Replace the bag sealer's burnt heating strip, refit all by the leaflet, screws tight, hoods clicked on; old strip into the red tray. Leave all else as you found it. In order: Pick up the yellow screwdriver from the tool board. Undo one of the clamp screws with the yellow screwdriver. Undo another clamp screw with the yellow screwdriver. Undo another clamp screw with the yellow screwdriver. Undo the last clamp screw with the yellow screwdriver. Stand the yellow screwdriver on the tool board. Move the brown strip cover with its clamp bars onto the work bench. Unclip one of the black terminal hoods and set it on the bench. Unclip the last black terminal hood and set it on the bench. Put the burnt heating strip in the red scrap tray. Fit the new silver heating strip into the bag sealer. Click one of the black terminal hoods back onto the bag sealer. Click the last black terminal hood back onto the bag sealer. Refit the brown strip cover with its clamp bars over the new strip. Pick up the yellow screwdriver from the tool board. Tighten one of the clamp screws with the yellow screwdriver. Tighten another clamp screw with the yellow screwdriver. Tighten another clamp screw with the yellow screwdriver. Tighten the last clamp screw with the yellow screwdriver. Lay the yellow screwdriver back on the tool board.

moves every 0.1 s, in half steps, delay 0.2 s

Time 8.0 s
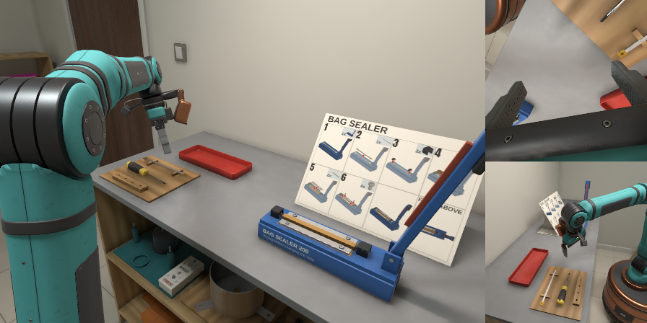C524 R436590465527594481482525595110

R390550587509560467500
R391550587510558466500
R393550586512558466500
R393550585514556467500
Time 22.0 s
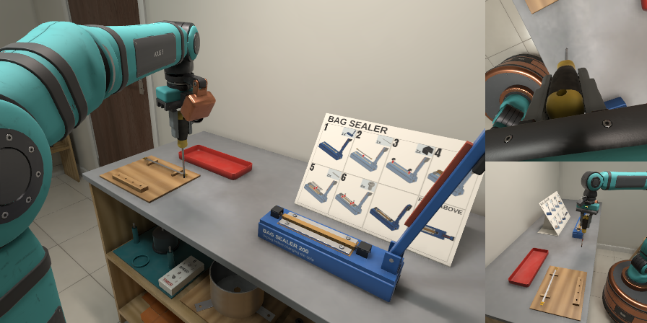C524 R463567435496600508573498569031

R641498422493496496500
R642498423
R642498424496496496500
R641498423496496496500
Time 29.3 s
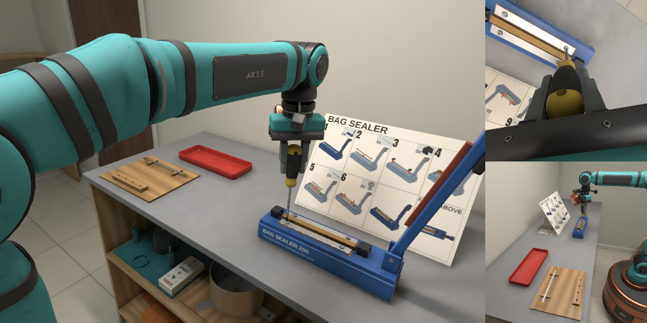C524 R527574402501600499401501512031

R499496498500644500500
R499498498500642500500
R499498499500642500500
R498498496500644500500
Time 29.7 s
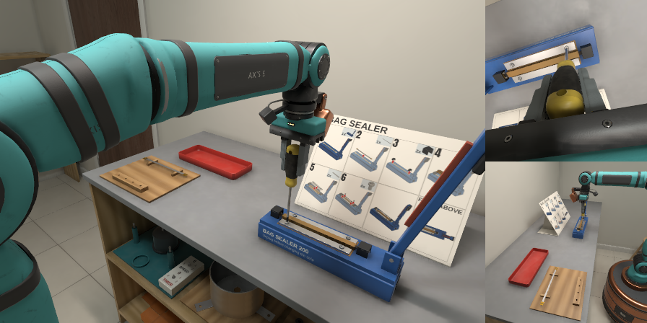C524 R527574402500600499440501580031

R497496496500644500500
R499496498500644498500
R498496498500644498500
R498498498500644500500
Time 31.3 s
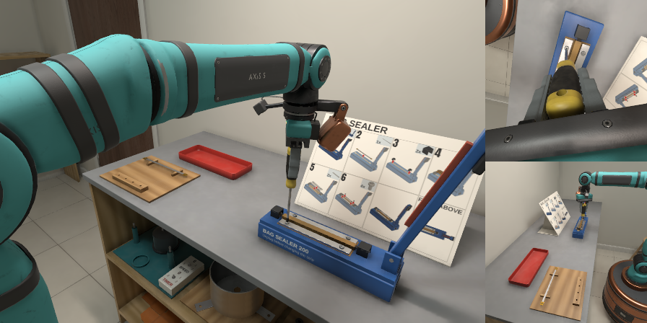C524 R527575402500600499492501600031

R498502499499354502500
R498502499499354502500
R498502499500354500500
R496502498500354500500
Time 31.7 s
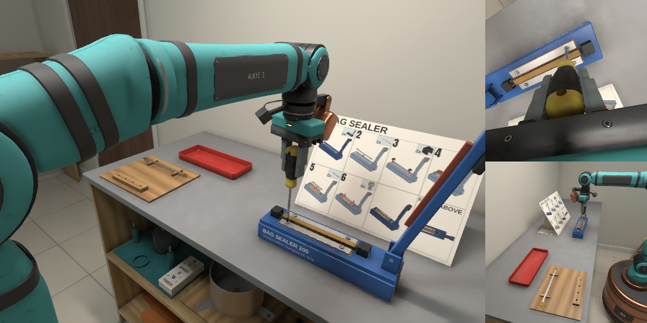C524 R527575402500600498423501563031

R497502499500354500500
R498502499500354500500
R498502498500354502500
R498502498500354502500
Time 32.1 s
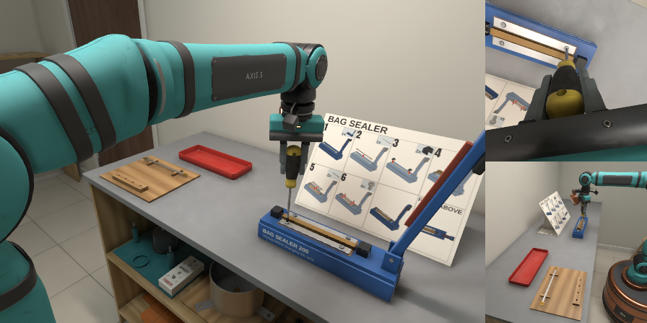C524 R527575402501600499401501488031

R497502497499354502500
R497502498500354500500
R497502497500354500500
R499502498498354501500
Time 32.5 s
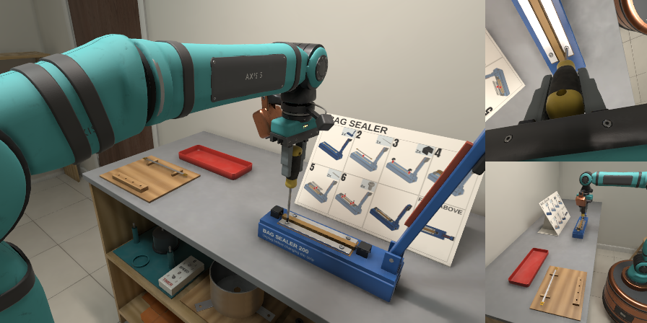C524 R527575402502600500440501420031

R499502498498354501500
R498502499498354500500
R498502498500356500500
R498502498500382500500
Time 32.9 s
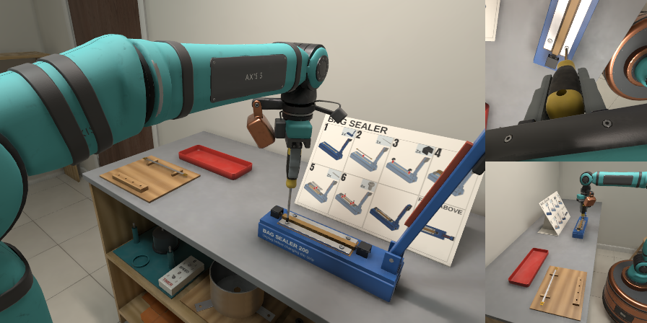C524 R527575401501600501517501401031

R498502499499426502500
hold
hold
R497502497500496500500
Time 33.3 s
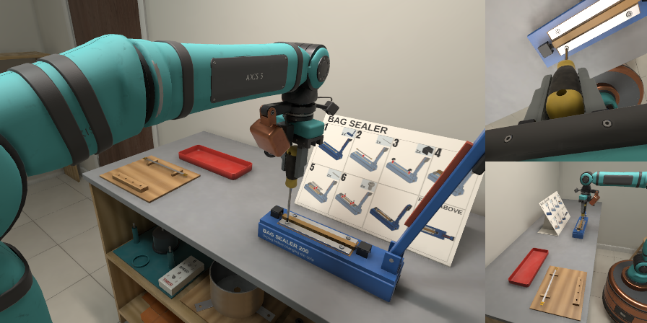C524 R527575401500600501563501422031

hold
R498500499
R498494499
R498488499499510502500
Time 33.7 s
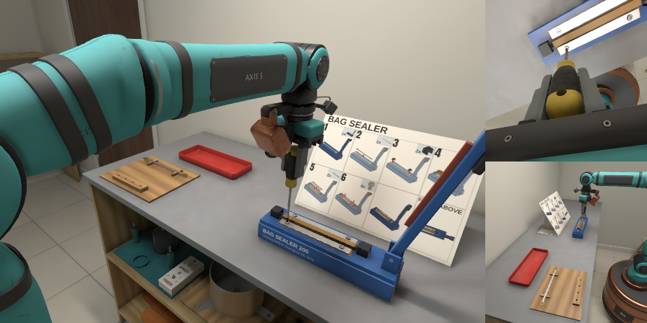C524 R527575401501600501564501423031

R498486499500548500500
R496488499500592500500
R497496500500624500500
R497500501500638500500
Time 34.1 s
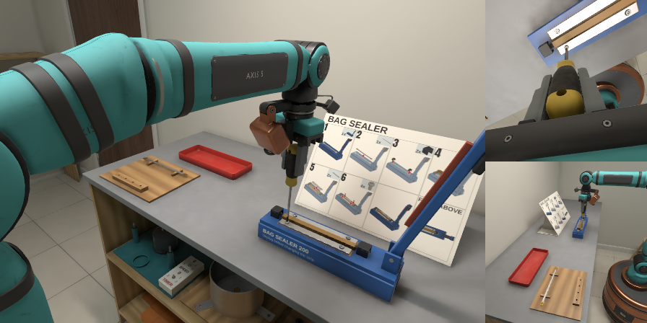C524 R527573401501600501546500411031

R498502499502642501500
R498500498502644500500
R500498498502644500500
R499496498500644500500
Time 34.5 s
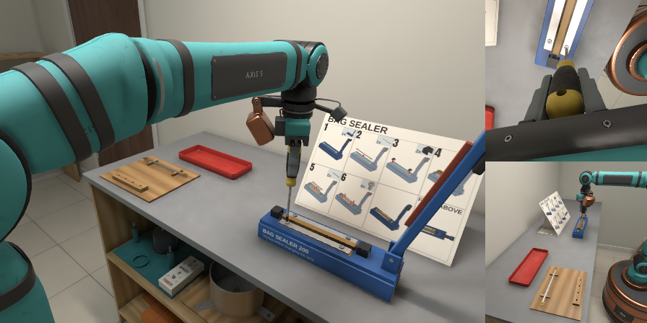C524 R527574402501600500470501404031

R500496500500644500500
R499496498500644500500
R498496499501644498500
R498498499501644498500
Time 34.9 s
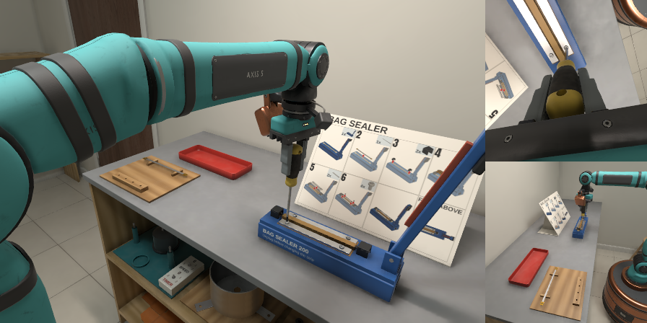C524 R527574402501600499410500455031

R498498499501644498500
R500498498500644500500
R500496498500644500500
R499496498500644500500
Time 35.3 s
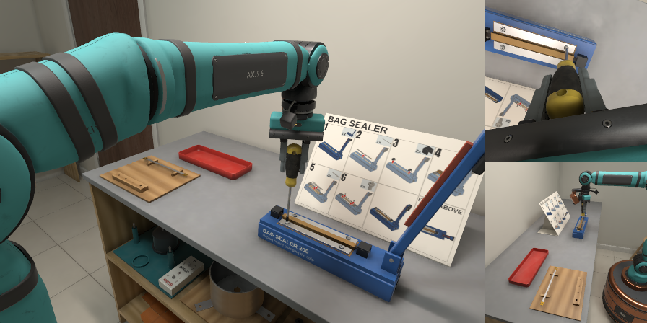C524 R527574402500600499406501534031

R499496498500644500500
R497498497500644500500
R498498496500644500500
R499498497500644500500
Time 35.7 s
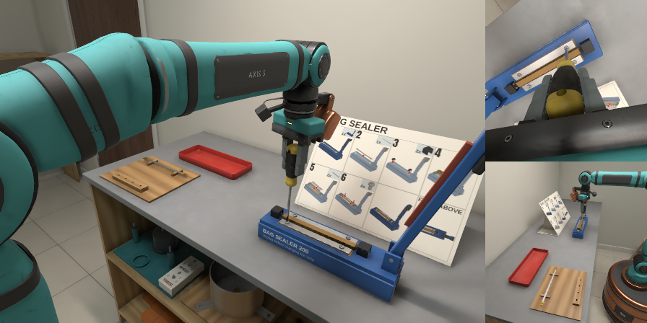C524 R527574402499600499460501591031

R498496498500644500500
R498496498498644500500
R498496498498642500500
R497498499500638500500
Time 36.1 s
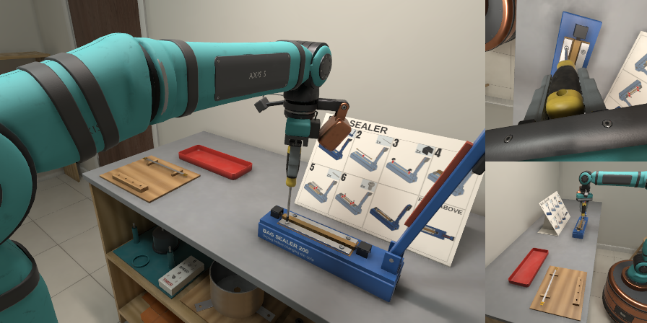C524 R527574401499600500538501592031

R499502498500602500500
R497506497500556500500
R498506499500484500500
R498504499500424500500
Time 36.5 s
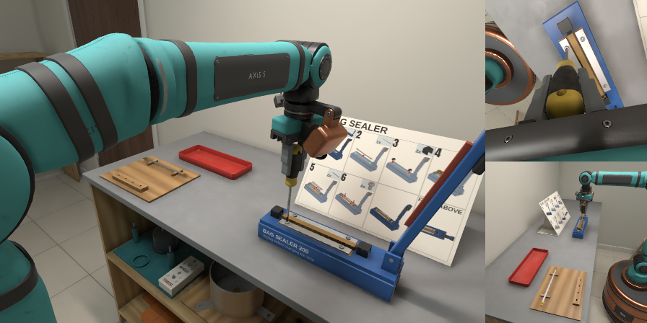C524 R527574401499600500584501555031

R498502499500382500500
R498500499500362500500
R499500498500356500500
R499500498500354500500
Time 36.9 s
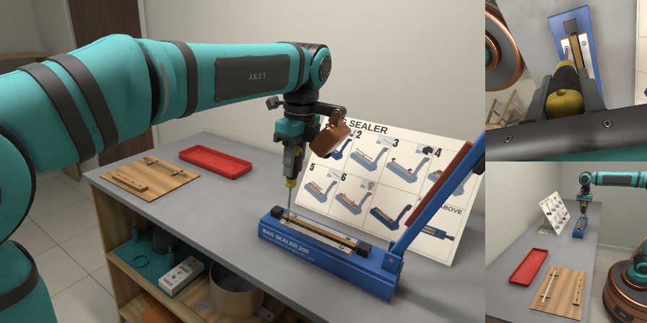C524 R527575401499600500548501587031

R497500499500356500500
R498500500500356500500
R498500500500354500500
R498500499500354500500
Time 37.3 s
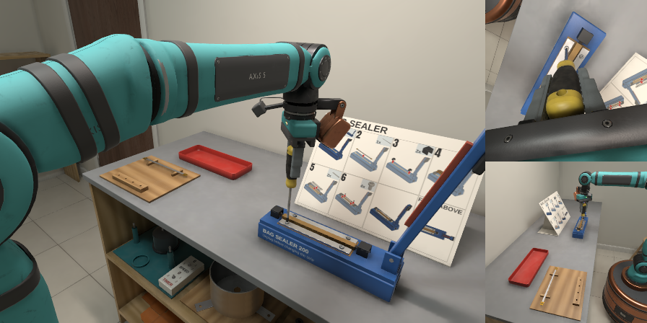C524 R527575402500600499471501596031

R498500499500354500500
R498500499500354500500
R497500500500354500500
R497500499500354500500
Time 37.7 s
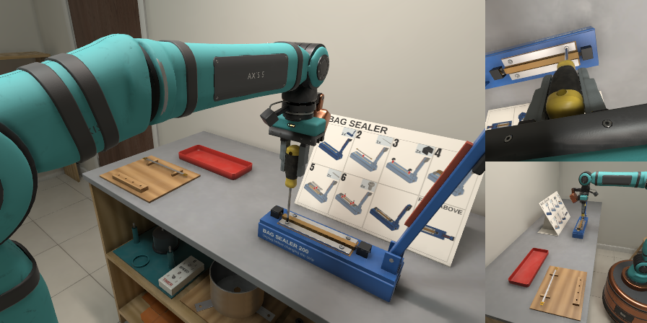C524 R527575402501600499411501545031

R498500499500354500500
R498500498500354502500
R498500498500356502500
R497500497500356500500
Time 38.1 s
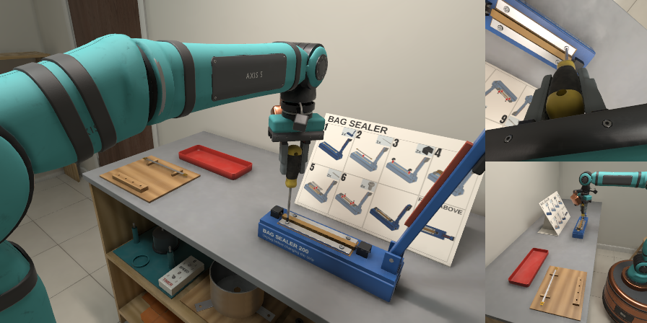C524 R527575402501600499406501466031

R497500498500356500500
R497500497500354500500
R499500498498354501500
R497500499498356501500
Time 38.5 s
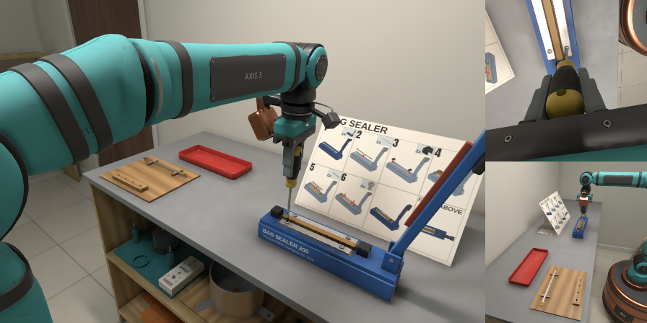C524 R527575402502600500451501413031

R498500498498356500500
R498500498500358500500
R498496498500388502500
R499488497
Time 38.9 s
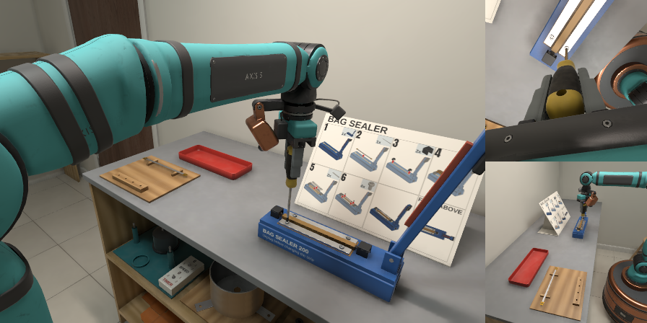C524 R527574402501600501539501408031

R498486499500502500500
R497488498500566500500
R497494498500612500500
R497498501500636500500
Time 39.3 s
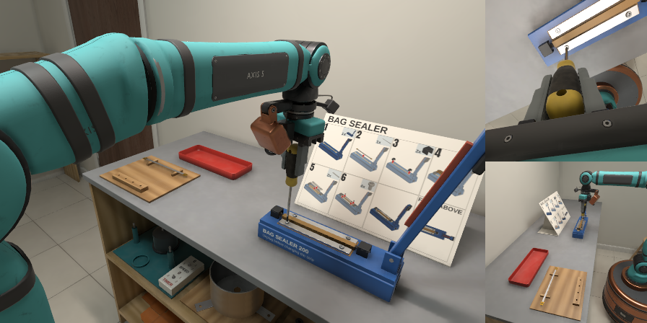C524 R527573401500600501552501415031

R497500501500642500500
R498500500502644500500
R498498498502642500500
R500498498502644500500
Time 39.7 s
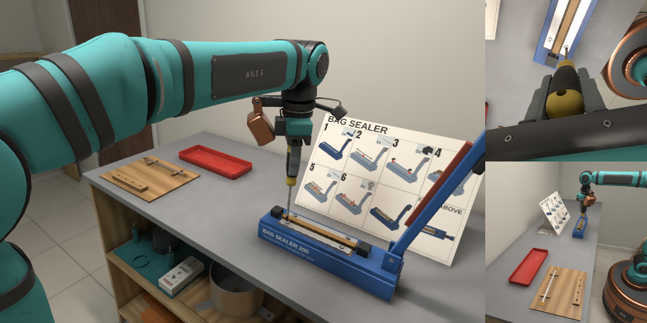C524 R527574402501600500478500402031

R499496498500644500500
R500498500500644500500
R499498499500644500500
R498498499501644498500
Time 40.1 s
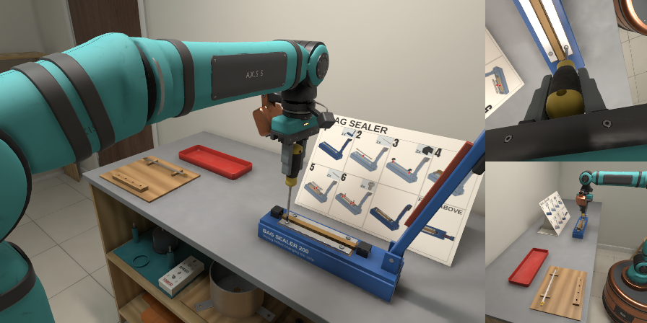C524 R527574402501600500414500448031

R499496497501644498500
R500496498500644498500
R500496498500644500500
R499498498500644500500
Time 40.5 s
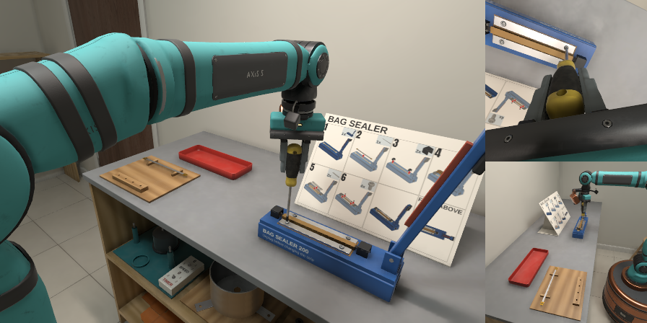C524 R527574402501600499404501526031

R499498498500642500500
R499496498500642500500
R498496499500644500500
R496496498500644500500
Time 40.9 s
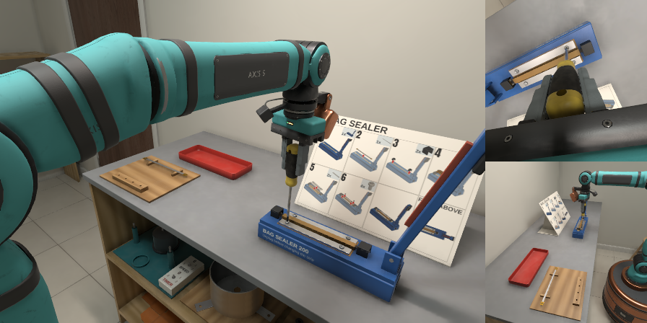C524 R527574402500600499452501588031

R497498497500644500500
R498498498500644500500
R498498498500644500500
R499496498500644500500
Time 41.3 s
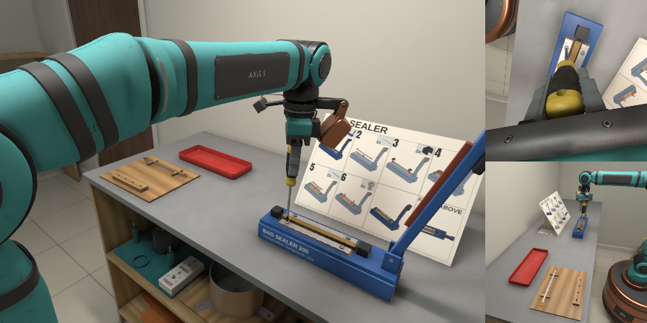C524 R527574401499600500530501595031

R498500497500620500500
R497504497500578500500
R497506497
R498504499
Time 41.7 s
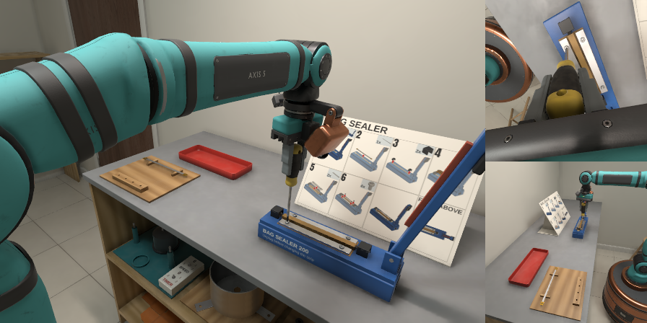C524 R527574401499600501584500554031

R498502499
hold
hold
R498500499499454502500
R498500499499410502500
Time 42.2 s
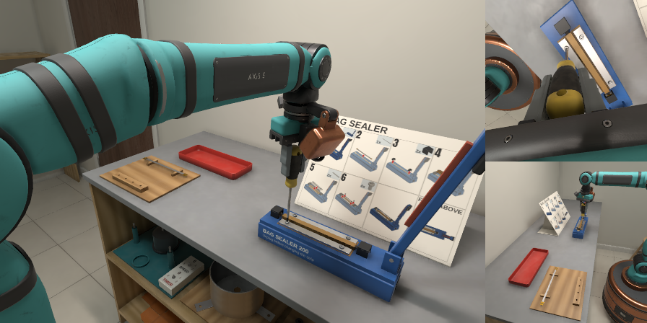C524 R527574401499600500587501549031

R498500499500374500500
R498500499500360500500
R499500498500356500500
R497500499500354500500
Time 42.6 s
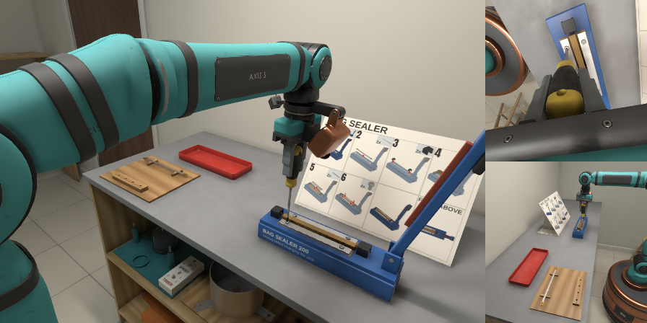C524 R527574402499600500555501583031

R498500499500354500500
R498500498500354500500
R498500500500354500500
R498500499500354500500
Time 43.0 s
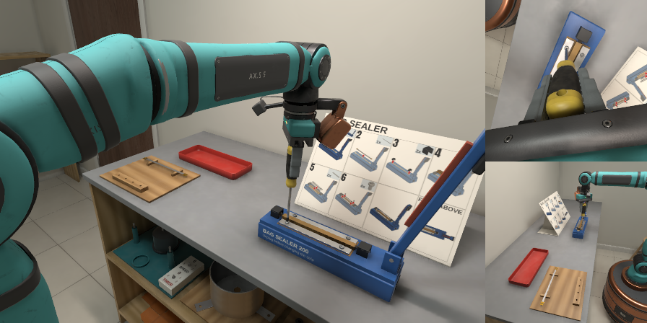C524 R527574402500600499478501598031

R498500499500354500500
R499500499500354500500
R497500500500354500500
R497500499500354500500
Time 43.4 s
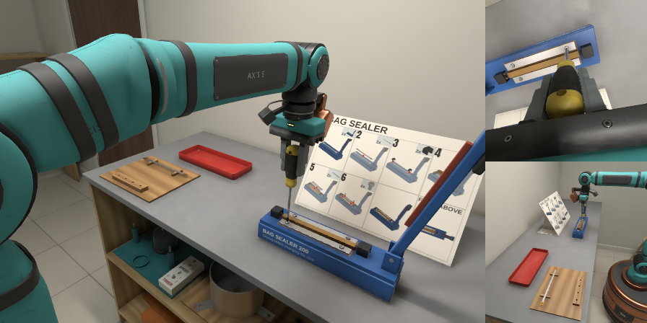C524 R527574402500600499420501560031

R498500499500354500500
R498500498500354502500
R498500498500356502500
R496500499500356500500
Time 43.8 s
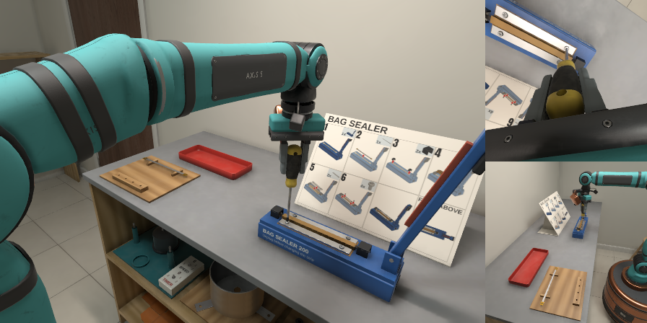C524 R527574402501600499401501484031

R497500498500354500500
R497500497500354500500
R499500498498354501500
R497500499498356501500
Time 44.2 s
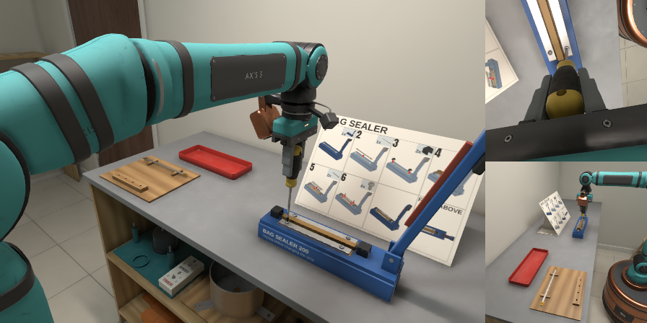C524 R527574402502600500452501412031

R498500498500356500500
R498500498500358500500
R498494498500392500500
R498488499
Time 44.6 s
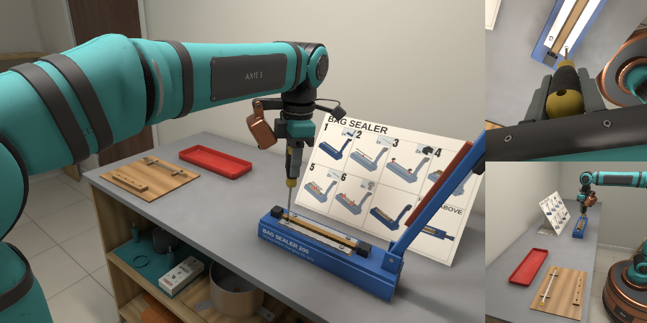C524 R527574402501600501521501402031

R498486499499510502500
R497488498500572500500
R498494499500616500500
R498498499500636500500
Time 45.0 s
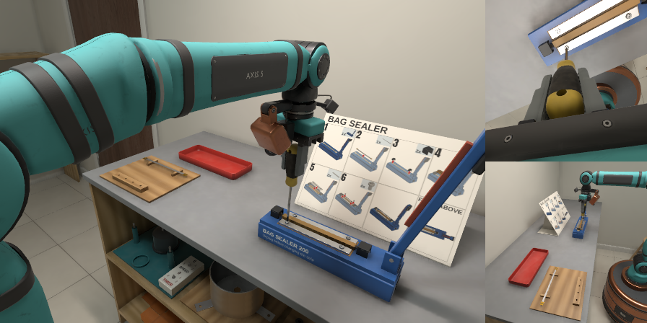C524 R527573402500600501560501420031

R498500499502642501500
R498500500502644500500
R498498500502644500500
R498498500500644500500
